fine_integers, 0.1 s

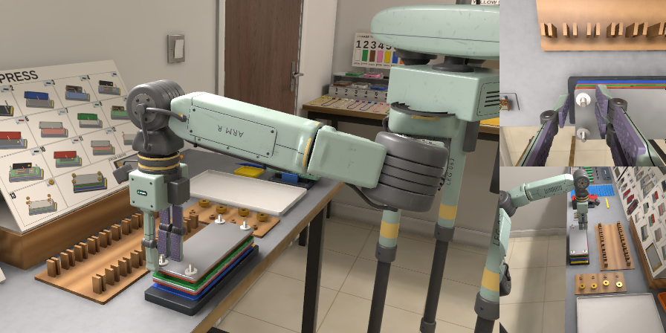R 757 -77 928, 0 0 -100, -87 -48 0, 35. Base. Camera 1034 572 1306, -54 -78 -31, -83 56 3
75694,-7670,92809,-27035,15935,37,3472,0,0,0

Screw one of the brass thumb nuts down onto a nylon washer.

75692,-7667,92913,-27041,15938,41,3464,1,2,0
